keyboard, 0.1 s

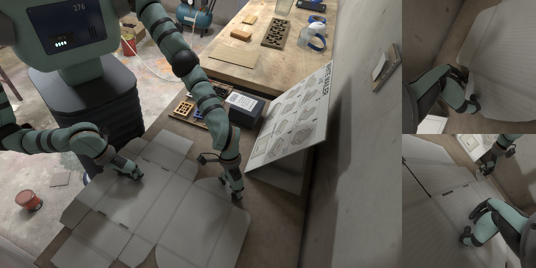R -193 669 389, 1 100 -1, 96 -1 -28, 9, tips 12 23 86, 15 54 87, 5 37 61. L 125 663 352, -13 98 16, -63 -21 75, 18, tips 14 -19 91, 14 -62 91, 5 -37 62. Base. Camera 665, 4 75 66, 100 -6 0

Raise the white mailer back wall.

R> z8 L> r2 x1
